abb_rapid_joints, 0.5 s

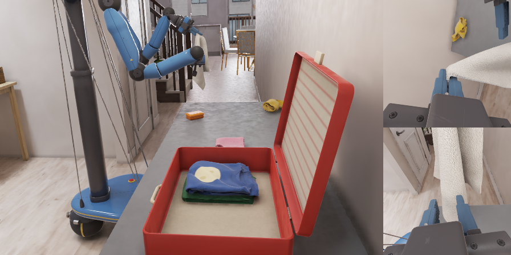R joints 8 11 101 67 -96 -70, 526 -71 272, 16 90 -40, 98 -17 0, 33. L joints -20 20 130 5 -95 -93, 572 12 431, 73 -36 -57, -52 25 -82, 6. Torso joints 766. Base. Camera 109 -2039 574, 18 93 -32, 98 -20 -4
T_ROB_R: MoveAbsJ [7.9,10.8,100.5,67.2,-96.4,-69.9], vmax, fine, tool0;
T_ROB_R: g_MoveTo 33.0;
T_ROB_L: MoveAbsJ [-20.5,20.1,130.0,4.9,-95.2,-92.7], vmax, fine, tool0;
T_ROB_L: g_MoveTo 6.0;
Set_torso [766.2];
Set_base [0.0,0.0,0.0];

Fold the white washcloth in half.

T_ROB_R: MoveAbsJ [7.4,2.3,110.7,63.5,-86.4,-63.5], vmax, fine, tool0;
T_ROB_R: g_MoveTo 44.0;
T_ROB_L: MoveAbsJ [-25.8,21.3,128.0,-8.0,-94.6,-84.6], vmax, fine, tool0;
T_ROB_L: g_MoveTo 0.0;
